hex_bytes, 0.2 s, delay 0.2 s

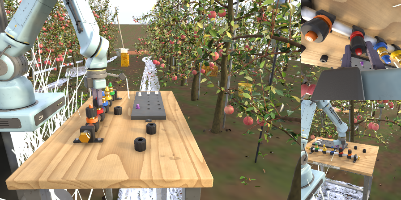R -187 213 662, 0 100 0, -61 0 79, 33. Camera 1155, 0 30 95, 100 0 0

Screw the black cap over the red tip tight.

8388047F58017FFB0FA7F
